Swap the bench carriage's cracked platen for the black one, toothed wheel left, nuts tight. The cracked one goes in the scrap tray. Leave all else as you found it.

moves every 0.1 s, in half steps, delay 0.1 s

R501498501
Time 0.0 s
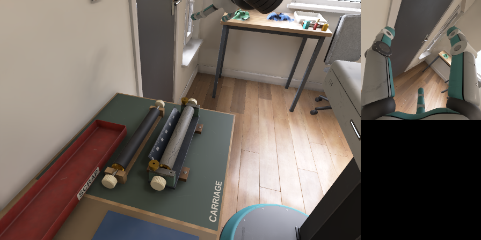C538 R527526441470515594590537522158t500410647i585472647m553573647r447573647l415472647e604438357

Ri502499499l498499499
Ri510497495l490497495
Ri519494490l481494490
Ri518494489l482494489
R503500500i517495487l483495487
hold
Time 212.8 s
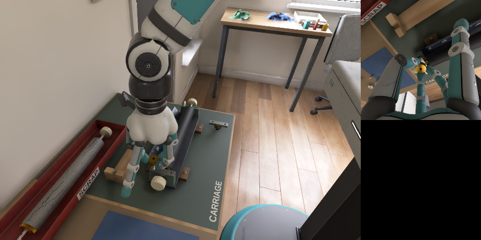C538 R490600339500600500599500487020t500483646i598468642m511515646r489515646l399467640e558460346

hold
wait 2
R501498502500498500500
R500500500
R502502499500498500500
R503502500
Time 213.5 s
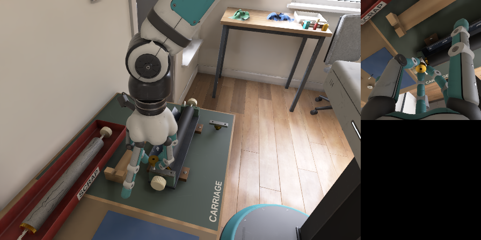C538 R490600339500600500599500487020t500483646i598468642m511515646r489515646l399467640e557461345

R504502502
R502504503
R501506502
R501506502
R503504500
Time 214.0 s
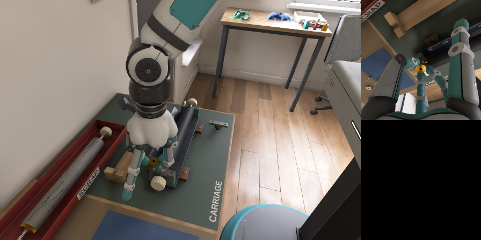C538 R490602339500600500599500488020t500483646i598468642m511515646r489515646l399467640e556462345

R503502500
hold
hold
R501498502
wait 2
Rm496493497r504492496l501500501
R501498502500502500500
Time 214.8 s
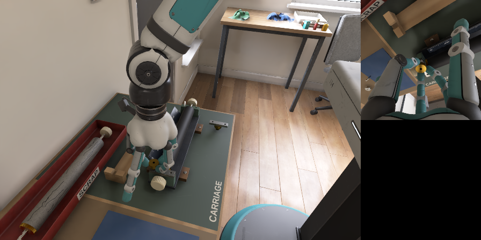C538 R490603339500600500599500488020t500483646i598468642m511515646r489515646l399467640e556462345

R501498502500506500500
R501498502500516500500
R503498500500550500500
R503498500498586501500
R501498502498602501500
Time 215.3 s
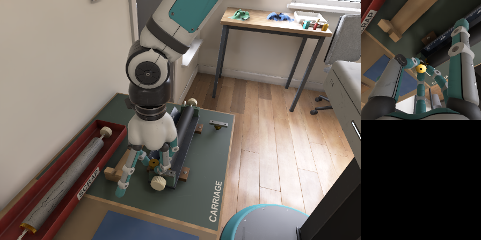C538 R490603339500600500592500462020t500483646i598468642m511514646r489515646l401467640e556462345

R501498502500604500500
R501498502502606499500
R501498502500606500500
R503498500500606500500
R503498500500606500500
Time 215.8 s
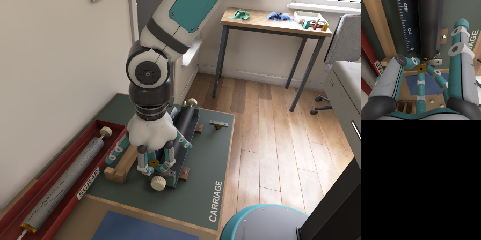C538 R490603339500600500509500400020t500482646i598468642m511514646r490515646l401467640e556462345

R501498502500604500500
R501498502500604500500
R503498500500606500500
R503498500500606500500m494494496
R501498502500606500500
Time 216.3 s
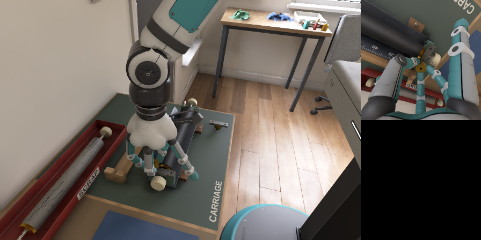C538 R490603339500600500428500430020t500482646i598468642m511514646r490515646l401467640e556462345

R501498502500604500500
R501496502500604500500
R501496502500606500500
R501498502500606500500
R503498500500606500500
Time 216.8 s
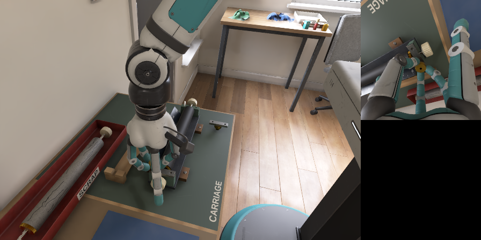C538 R490603339501600500405500531020t500482646i598468642m510514646r489514646l401467640e556462345

R503496500500606500500
R501498502500604500500
R501498502501604502500
R503496500501606502500
R503496500498606501500
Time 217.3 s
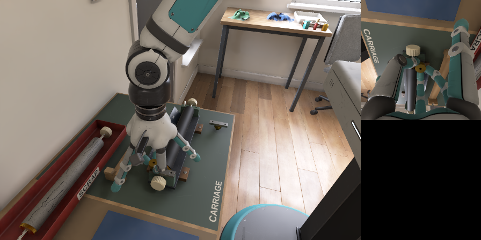C538 R490603339500600500464500593020t500482646i598468642m510514646r489514646l401467640e556462345

R501498502498606501500
R501498502500604500500
R503496500500604500500
R503498500500606500500t500508496m497494496r505493496
R501498502500606500500t500504498i501500499m498497498r502497498
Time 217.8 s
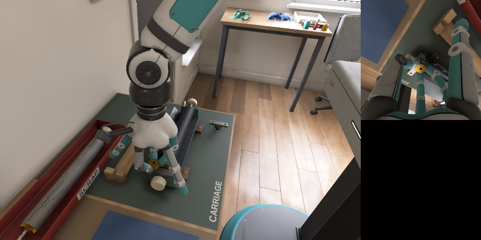C538 R490603339500600500558500582020t500482646i598468642m510515646r489514646l401467640e556462345

R501496502500604500500t500499500i501500500m499500500r499500500
R501496502500578500500m500501500r499500500
R503498500500536500500t500499500r499500500
Rt500499500m500501500
Rt500498500i499500501m501501500r499501500
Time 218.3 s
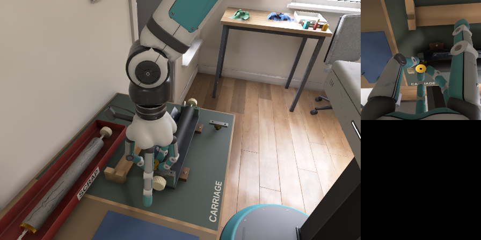C538 R490603339500600500595500530024t500480646i598468641m512516647r488516647l401467640e556462345

Rt500497500m502503500r498502500
R501498502500472500500i499500501
R501498502500430500500i505498496l496499497
R503498500500402500500t500499500i507498495r500501500l493498495
R504498502500394500500t500499500i511496491r500501500l493498494
R504498502498394501500i509497493r500501500l493498494
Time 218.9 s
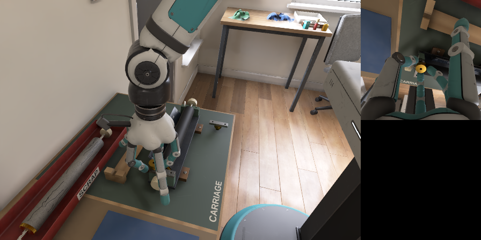C538 R490603339500600500574500568030t500477646i599468641m513519647r486518647l398467638e556462345

R501498502498394501500l493498494
R501498502500394500500m501500500l494498495
R501498502500394500500i504499497
R503498500500394500500i504499497l498499498
R503498500500394500500i504499496
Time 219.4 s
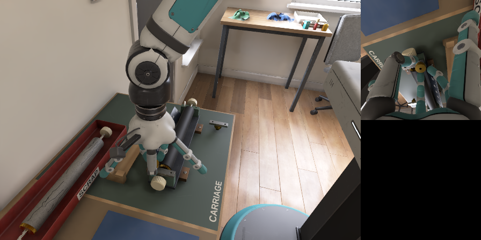C538 R490603339500600500473500596031t500477646i608465633m514519647r486519647l388463630e556462345

R503498500500394500500i504499496
R501498502498394501500t500499500
R502498503498394501500
R502498503500394500500
R503498500500394500500
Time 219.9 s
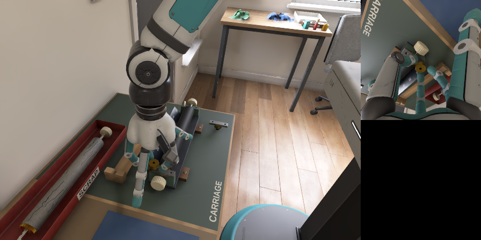C538 R490603339500600500408500539032t500476646i609465633m514519647r486519647l387463629e556462345

R503498500500394500500
R503498500500394500500
R501496502500394500500
R501498502500394500500
R501498502501394502500
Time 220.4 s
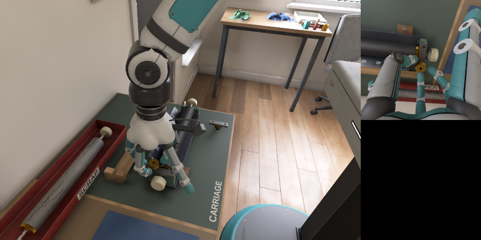C538 R490603339500600500417500444032t500476646i609465632m514519647r486519647l387463629e556462345

R503498500498394501500
R503498500500394500500
R502498503500396500500
R503498500500394500500
R503498500500394500500
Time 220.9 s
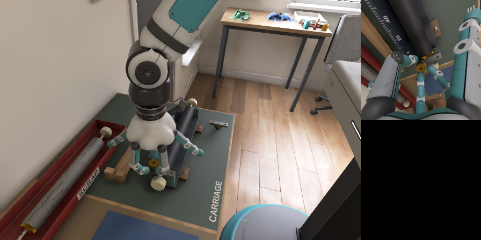C538 R490603339500600500502500400032t500476646i609465632m514519647r486519647l387463629e556462345

R503498500498394501500
R501498502498394501500
R502498503501394502500t500502500m498498500r502498500
R503498500501394502500t500504500m497496500r503496500
R503498500500408500500t500504500m497496500r503496500
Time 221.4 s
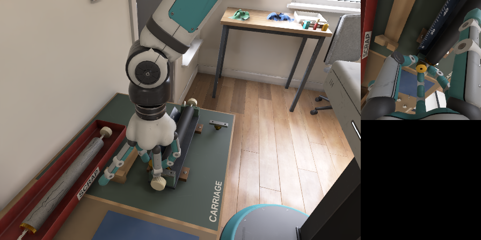C538 R490603339500600500585500447031t500476646i609465632m514519647r486519647l387463629e556462345

R501496502500448500500t500504501m497496500r503496500
R501498502500486500500t500500499m499499499r501499499
R501498502498506501500t500502498i502499498m498497498r503497497l501501501
R501498502498522501500t500506496i499500500m496494496r505494496l504501503
R501498502500558500500t500509496i496501503m494492495r506492495l506502506
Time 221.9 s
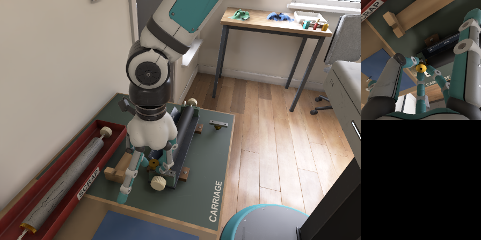C538 R490603339500600500599500485023t500480646i609465632m512516647r488515647l388463630e556462345

R501496502500590500500i495502504l506502505
R501496502500604500500i496501503l505502504
R504496502500606500500m493493495l505502504
R503496500500606500500i499500500l505502504
R503496500500606500500l503501502
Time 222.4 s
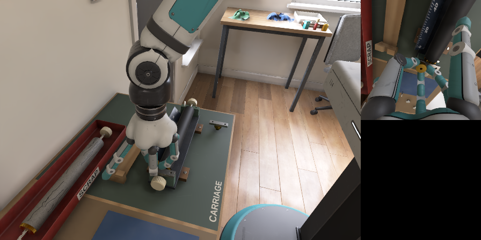C538 R490603339500600500560500420020t500482645i600468640m511515646r489515646l397467638e556462345

R501496502500604500500
R501496502500604500500
R503496500500606500500
R503496500500606500500
R501496502500606500500
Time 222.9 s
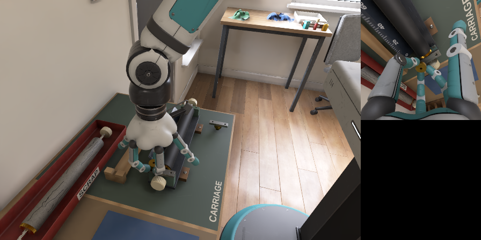C538 R490603339500600500466500406020t500482645i595469643m511514646r489515646l403469642e556462345

R501496502500606500500
R503496500498604501500
R503496500498604501500i504499497m493494496
R501496502500606500500
R501496502500606500500
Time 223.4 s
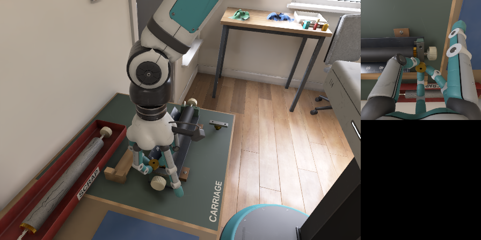C538 R490603339500600500403500476020t500482645i595469643m511514646r489514646l404469642e556462345

R501496502500606500500
R501496502500606500500
R501496502500604500500
R503496500498604501500
R503496500500606503500
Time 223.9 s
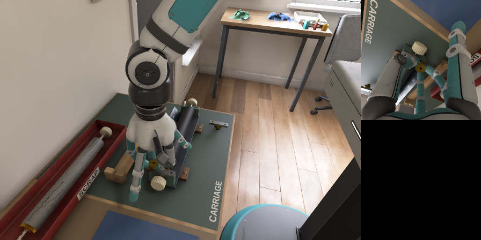C538 R490603339501600500426500568020t500482645i594469643m510514646r489514646l404469642e556462345

R501496502500606500500
R501496502500604500500
R501496502500604500500
R503496500500606500500
R501496502500606500500
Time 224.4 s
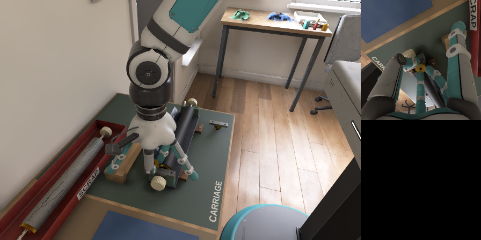C538 R490603339500600500516500599020t500482645i594469644m510515646r489514646l404469642e556462345

R501496502500606500500t500506497m496495497r506495497l497499498
R501496502500606500500t500502499i502499499m499498499r502498499l499500499
R501496502500602500500t500499500i501500500m500501500r500500499l499500500
R503496500500570500500r499500500
R503498500500528500500t500499500m500501500l499499499
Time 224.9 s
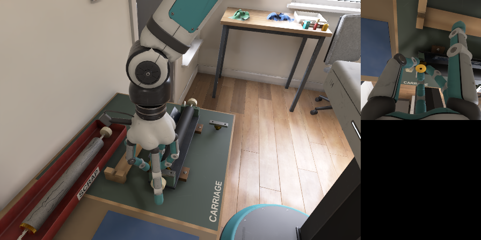C538 R490603339500600500594500535023t500481646i594469644m512516647r488516647l404469643e556462345

Rt500499500r499500500
Rt500497500i504498497m502503499r498503499l497499498
Rm502503499l498500499
R503498500500472500500t500499500
R504498502500430500500t500499500i509497494l492497494
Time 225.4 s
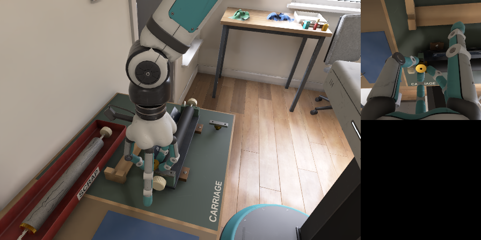C538 R490603339500600500595500532029t500478646i594469644m513518646r486518646l401468641e556462345

R502498503500402500500t500499501i514496490r500501501
R501498502500394500500t500498501i511497492m500500501
R503498500500394500500i512496491l494498495
R503498500498394501500i509497492l494498495
R503498500498394501500l495498495
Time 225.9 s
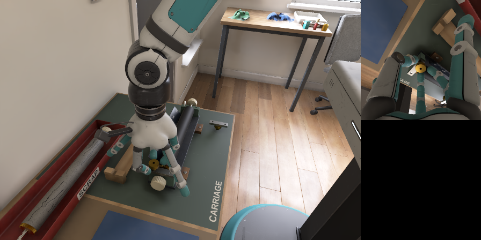C538 R490603339501600500541500591032t500476646i604466637m514519647r486519647l394465635e556462345

R502498503500394500500i506498494l496499496
R501498502500394500500i504499496l497499497
R501498502500394500500
R503498500498394501500
R503498500498394501500i506498494l496499496
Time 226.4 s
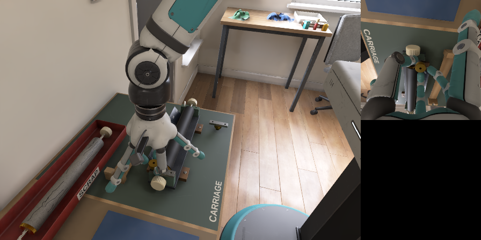C538 R490603339500600500438500578032t500476646i608465634m514519647r486519647l390464632e556462345

R502498503500394500500
R501498502500394500500
R503498500500394500500i504499496
R503498500500394500500i504499496
R503496500500394500500
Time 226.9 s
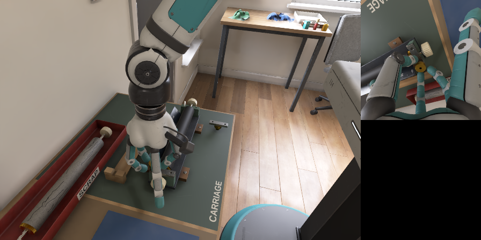C538 R490603339500600500400500500032t500476646i610465632m514519647r486519647l389464631e556462345

R501498502500394500500
R501498502498394501500
R503498500498394501500
R504498502501394502500
R504498502501394502500
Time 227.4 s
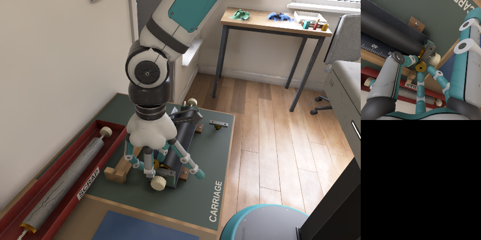C538 R490603339500600499445500416032t500476646i610465632m514519647r486519647l389464631e556462345

R501498502500394500500
R501498502500394500500
R501498502500396500500
R503498500500396500500
R503498500500394500500
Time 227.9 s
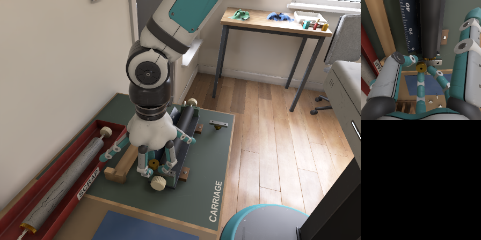C538 R490603339500600500540500408032t500476646i610465632m514519647r486519647l389464631e556462345

R503498500498394501500t500503500i503499497m498497500r502497500l498499498
R503498500498394501500t500505500m497495500r503496500
R502496503500406500500t500505500m497495500r503495500
R501496502500448500500t500501499m499498499r501499499
R501498502t500504498i502499498m497496498r503497498l499500499
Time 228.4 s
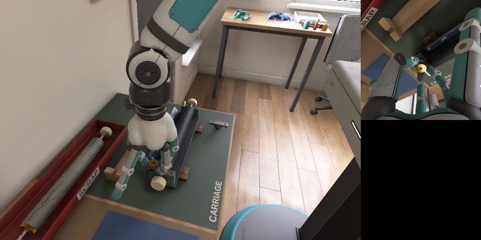C538 R490603339500600500598500481024t500480647i610465632m512516647r488516647l389464631e556462345

R503498500501504502500t500507496i498500501m495494496r505494496l502501502
R503498500501522502500t500505498i495501504m496495497r503496498l506502505
R501498502500560500500t500505497i494502505m496495496r504495497l507502506
R501498502500592500500t500506497i496501503m495495496l507502505
R501498502500602500500i497501502m495495496l506502504
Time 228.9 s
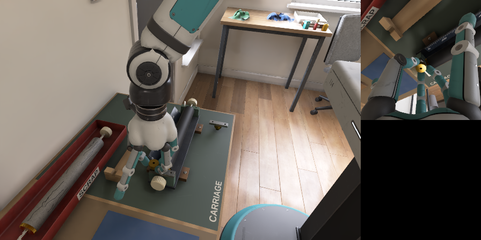C538 R490603339500600500594500466021t500482645i603466637m512515647r489515646l394466635e556462345

R501496502498604501500t500507496m494493496r504493496l505502503
R501496502498606501500t500508496m493493496r504492496l506502504
R501496502500606500500l507502504
R501496502500606500500i502499498m493493495
R501496502500606500500l504501502
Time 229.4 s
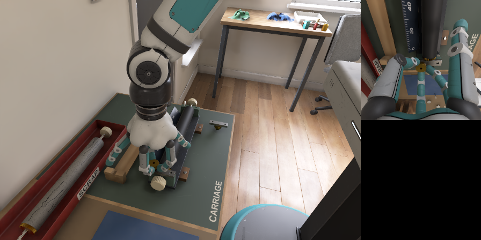C538 R490603339500600500515500401020t500482645i597468642m512515647r490515646l405469642e556462345

R501496502500604500500l504501502
R501498502500604500500
R501496502500606500500
R501496502500606500500r503493496l502501501
R501496502500606500500
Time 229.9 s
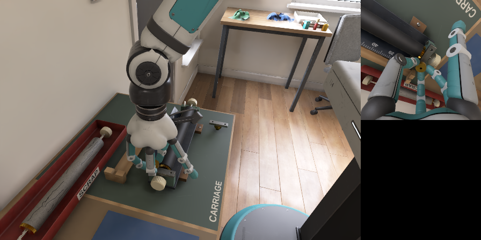C538 R490603339500600500426500433020t500482645i595469643m512514646r490515646l409470645e556462345

R503496500500604500500
R503496500500604500500
R501496502500606500500
R501496502498606501500
R501496502498606501500
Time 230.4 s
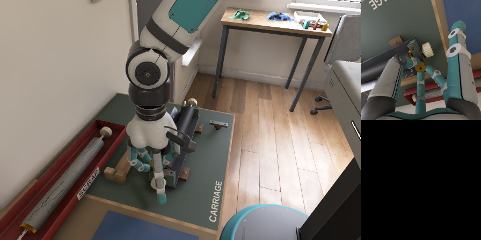C538 R490603339500600500401500515020t500482646i595469643m511514646r489514646l410471645e556462345

R502496503500606500500t500509495m493495496
R503496500500604500500
R503496500500604500500
R501496502500606500500
R501496502500606500500
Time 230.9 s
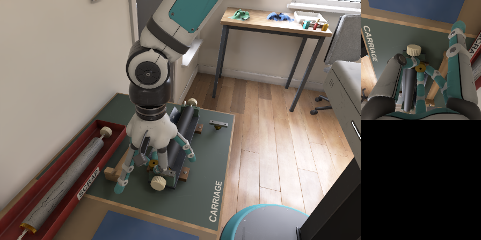C538 R490603339500600500458500591020t500482645i595469643m510515646r489515646l410471645e556462345

R504496502500606500500
R504496502500606500500
R503496500500604500500m495493496r505493496
R503496500500604500500t500507497m496495497r504494497
R503496500500606500500t500503499i502500499m498498499r502498499
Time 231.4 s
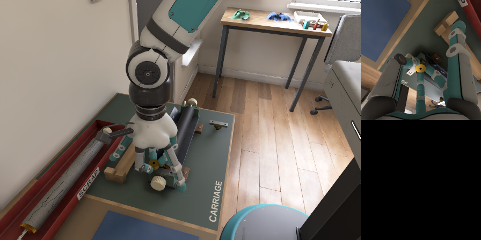C538 R490603339500600500561500579020t500482645i595469643m511515646r489515646l410471645e556462345

R503496500500602500500t500499500i501500500m499500500r499500500
R501496502500570500500m500501500r499500500
R501498502500528500500t500499499r499500499
Rm500501499r499500499
R503498500t500497500i503499498m502503499r498502499l496499498
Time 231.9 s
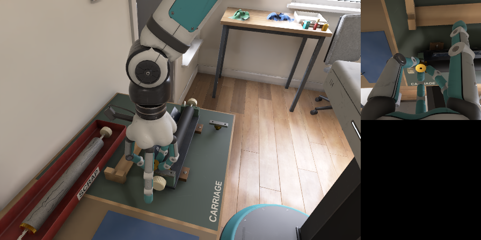C538 R490603339500600500595500530024t500481645i595469643m511516647r488516646l410471645e556462345

R503498500500496500500r498502500
R503498500500464500500i503499498l495498497
R503498500501422502500t500499501i509497494l489496493
R502498503501400502500t500499501i509497493m501501501r500501501l487496492
R502498503500396500500t500499501i508497493l486496490
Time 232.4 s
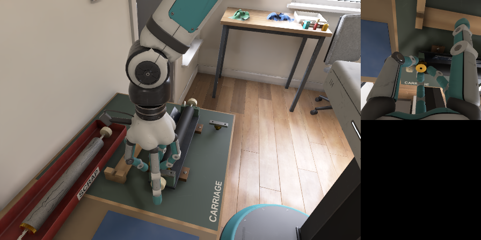C538 R490603339500600500583500556029t500478646i600467640m513519646r486518646l404469641e556462345

R501498502500394500500i508497493l490497492
R503498500500394500500t500499500i507498494
R503498500500394500500l496499496
R503498500500394500500l498499498
R501498502500394500500
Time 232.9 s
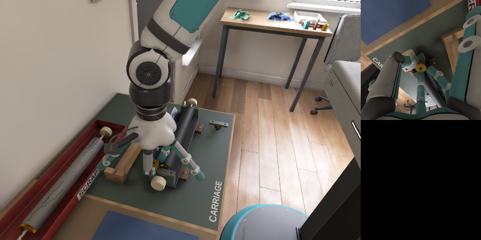C538 R490603339500600500489500599032t500476646i612464630m514520647r486519647l388464630e556462345

R501498502500394500500
R503498500500394500500
R504498502500394500500
R503496500500394500500
R501496502500394500500
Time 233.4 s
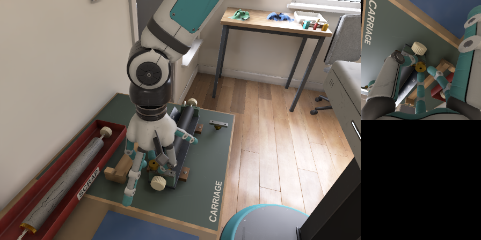C538 R490603339500600500415500553032t500476646i612464630m514520647r486519647l387463629e556462345

R501498502500394500500
R501498502500394500500
R503498500500394500500
R503498500500394500500
R503498500500394500500
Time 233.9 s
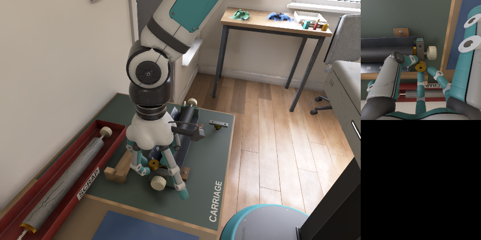C538 R490603339500600500409500458032t500476646i612464630m514520647r486519647l387463629e556462345

R501498502500394500500
R502498503500394500500
R504498502500394500500
R503498500500394500500
R503498500500394500500
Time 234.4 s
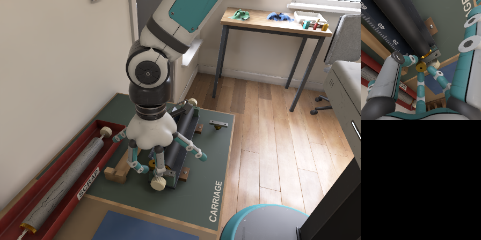C538 R490603339500600500486500401032t500476646i612464630m514520647r486519647l387463629e556462345

R501498502500394500500
R501498502498394501500
R503498500498394501500
R504498502501396502500t500503500m498497500r502497500
R503498500501394502500t500504500m497495500r503496500
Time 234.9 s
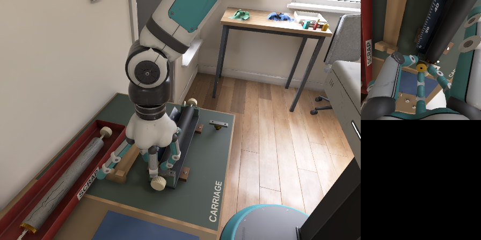C538 R490603339500600500582500442032t500476646i612464630m514520647r486519647l387463629e556462345

R501498502500414500500t500504500m497495500r503496500
R501498502500458500500t500504501m497496500r502497500
R501498502498492501500t500503499m498497498r502497498l501500501
R501498502498506501500t500505496i496501504m496495496r504495496l504502504
R501498502500528500500t500508495i494502505m495492495r506493495l506502505
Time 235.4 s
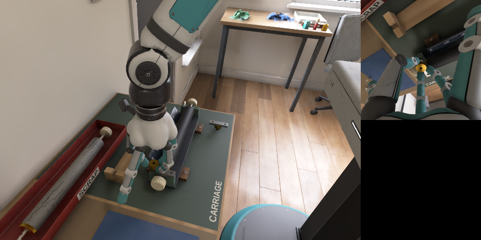C538 R490603339500600500599500486022t500481647i612464630m511516647r489515647l388463630e556462345

R501496502500566500500t500508495i494502505l506502505
R501496502500594500500i494502505m495493496r505493496l506502505
R501496502500604500500t500507496i494502505m494494495r504492496l506502505
R501496502500606500500i494502505l506502505
R501496502500606500500i494502504l506502504
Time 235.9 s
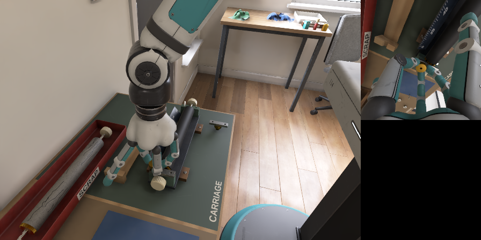C538 R490603339500600500572500431020t500482645i604466637m511514646r490515646l396466637e556462345

R501496502500606500500i498501502l503501502
R503496500500606500500
R503496500500606500500i498501501m493494496l503501502
R501496502500604500500
R502496503500604500500
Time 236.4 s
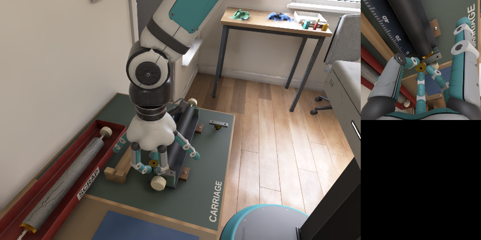C538 R490603339500600500472500404020t500482645i598468641m511514646r490514646l402468641e556462345

R504496502500606500500i497501502m494494496r503493496
R503496500500606500500
R501496502500606500500
R501496502500606500500
R503496500500604500500
